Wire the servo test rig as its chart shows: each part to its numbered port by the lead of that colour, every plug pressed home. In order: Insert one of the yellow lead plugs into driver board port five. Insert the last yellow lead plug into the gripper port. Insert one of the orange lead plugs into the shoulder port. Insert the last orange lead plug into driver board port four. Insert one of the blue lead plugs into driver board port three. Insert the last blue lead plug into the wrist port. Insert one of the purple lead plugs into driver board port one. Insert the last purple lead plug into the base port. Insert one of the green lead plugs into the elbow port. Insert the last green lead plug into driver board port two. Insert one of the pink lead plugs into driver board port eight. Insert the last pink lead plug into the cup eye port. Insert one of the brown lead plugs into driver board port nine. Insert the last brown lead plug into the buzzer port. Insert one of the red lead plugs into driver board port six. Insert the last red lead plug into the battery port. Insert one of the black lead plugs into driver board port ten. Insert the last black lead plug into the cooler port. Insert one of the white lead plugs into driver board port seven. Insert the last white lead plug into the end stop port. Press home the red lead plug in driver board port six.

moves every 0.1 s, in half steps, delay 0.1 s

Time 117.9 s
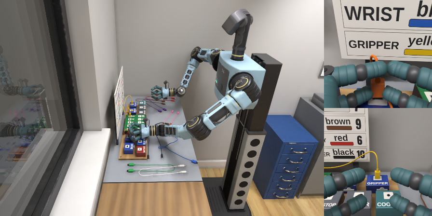C529 R487680630400506496496498600026t519479609i519521609m481521609r481479609e573620672 L458695528400504491491498600000t519515606i519503604m481487609r481512609e551653481

Li500511490m500520482
Lt500490493
hold
Li500511490
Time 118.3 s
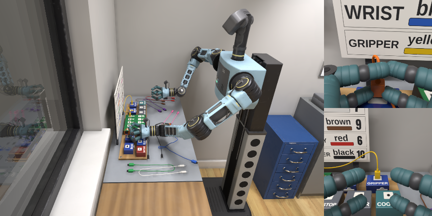C529 R487680630400506496496498600026t519479609i519521609m481521609r481479609e573620672 L458696528400504491491498600000t519514606i519505604m481487609r481512609e551653481

hold
L501508498t500490493i500512490
L501512498
L501514498
Li500512489
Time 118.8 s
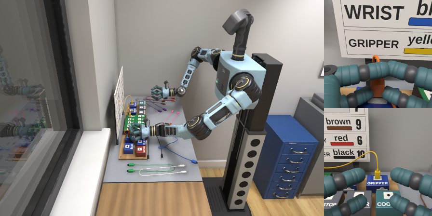C529 R487680630400506496496498600026t519479609i519521609m481521609r481479609e573620672 L458696529400504491491498600000t519514606i519505604m481487609r481512609e551653481

L501512498
hold
hold
hold
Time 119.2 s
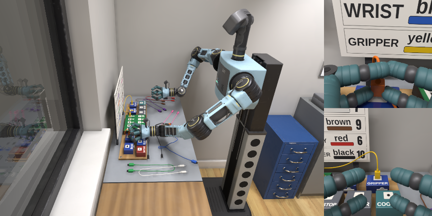C529 R487680630400506496496498600026t519479609i519521609m481521609r481479609e573620672 L458696529400504491491499600000t519514606i519505604m481487609r481512609e551653482

hold
hold
hold
hold
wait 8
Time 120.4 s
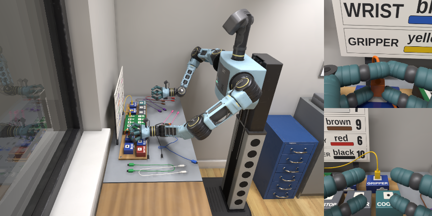C529 R487680630400506496496498600026t519479609i519521609m481521609r481479609e573620672 L458696529400504491491499600000t519514606i519505604m481487609r481512609e551653482

hold
hold
hold
hold
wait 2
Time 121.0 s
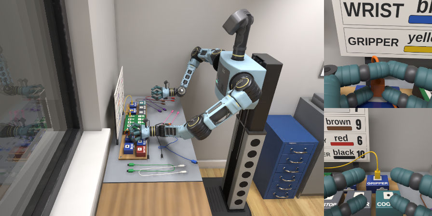C529 R487680630400506496496498600026t519479609i519521609m481521609r481479609e573620672 L458696529400504491491499600000t519514606i519505604m481487610r481512609e551653482

hold
hold
hold
hold
hold
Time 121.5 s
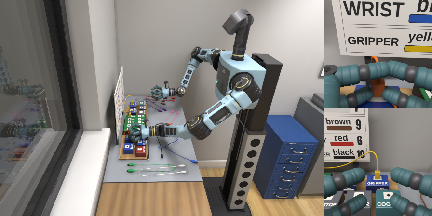C529 R487680630400506496496498600026t519479609i519521609m481521609r481479609e573620672 L458697529400505492491498600000t519514606i519505604m481487610r481512609e551653482

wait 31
L502506496
L504500497t500491494i500508492m500519484r500482485
L504494497t500495498i500496500m500510492r500491493
Lt500501501i500483504m500500498r500501498
L503494499t500503502i500482504m500497499r500504499
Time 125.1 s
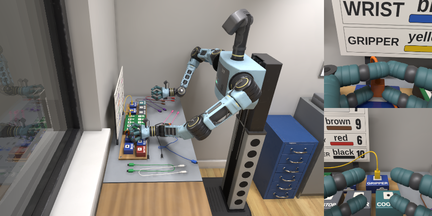C529 R487681630400506496496498600026t519479609i519521609m481521609r481479609e573620672 L458697529400505491491498600000t519514607i519504604m481487610r481513609e551653481

L504494500i500481504m500497499r500504499
L504492500t500502502i500484503m500498499r500503500
L501488498i500494502
L499486497i500500501r500500501
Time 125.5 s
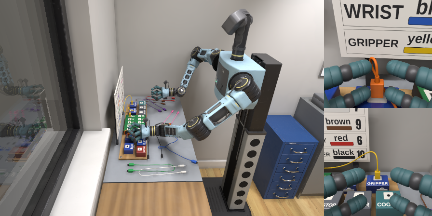C529 R487680630400506496496498600026t519479609i519521609m481521609r481479609e573619672 L458696529400504491491498600017t519517609i519483609m481483609r481517608e551653481

L499490497i500502500
hold
hold
hold
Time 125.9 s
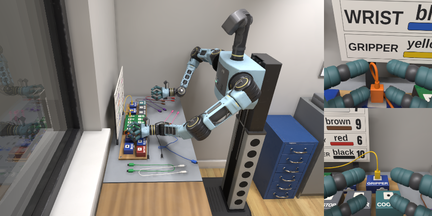C529 R487680630400506496496498600026t519479609i519521609m481521609r481479609e573619672 L458694529400504491491498600018t519517609i519483609m481483609r481517609e551652480

L499498497499504502500i500501500
L497498496496506503500
hold
hold
hold
